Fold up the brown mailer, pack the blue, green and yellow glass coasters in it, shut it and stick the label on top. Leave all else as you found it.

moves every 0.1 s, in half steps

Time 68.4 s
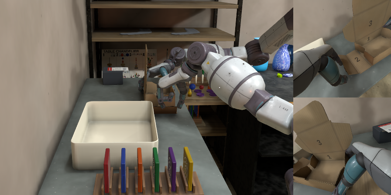C519 R511622640501564423400499497119t520474646i529634652m507625656e649587697 L524612558506598521599497489027t521475653i522410655m509446593e618598462

L496492549502516499500
L496502547501516497500
L495508541501514497500
L496510532502510499500
L498516527
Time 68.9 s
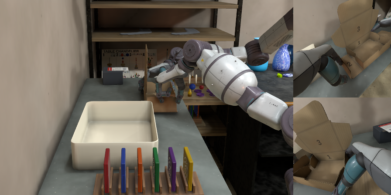C519 R511622640502564423400499497119t521474646i530634652m507625656e649587697 L523612569508597521597497478027t521475653i522408655m509446593e613598468

L498514516
Rt498515504
Li500501500
hold
L497504499499500498500
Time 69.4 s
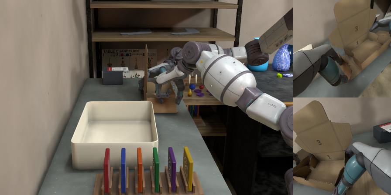C519 R511622640502564423400499497119t521474646i530634652m507625656e649587697 L523613571508597521597497477027t521475653i522409655m509446593e613599469

L487516488498498496500
L476532478498496496500
L470542469499496492500
L470546469497496488500i500499500
L478538483498494490500
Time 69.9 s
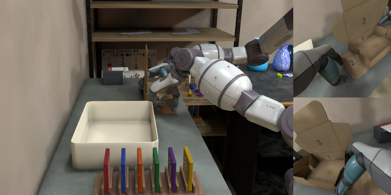C519 R511622640502564423400499497119t521474646i530634652m507625656e649587697 L518621565514597520598490481027t521475653i522410655m509446593e613598469

L492530501
L500518515499498498500
L502512521500500500500
L503508518501500513500
L508504514504500526500i500497500
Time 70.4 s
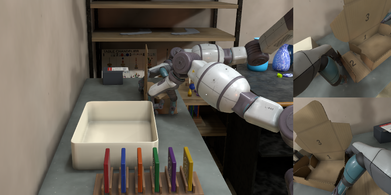C519 R511622640502564423400499497119t522474646i530634652m507625656e648587697 L517624566510597521598493484025t521475653i522412654m509446593e614600470

L510496513507502534500e547520472
L511488515508504536500i499495500
L509488522507502538500i499495501
L509490527507498538500
L508486529507492534500
